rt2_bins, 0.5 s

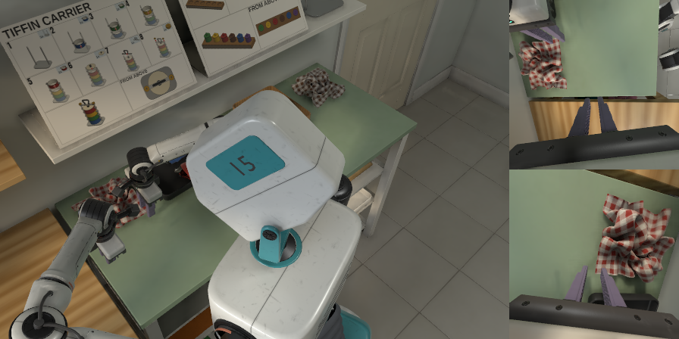R 594 -139 811, 17 -5 -98, 93 -32 17, 32. L 525 84 902, 25 -7 -97, -93 27 -26, 18. Base. Camera -133 433 1942, 34 -58 -74, -86 -51 0

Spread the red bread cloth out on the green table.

0 133 126 125 129 130 128 192 128 128 128 128 128 128 219 128 128 128
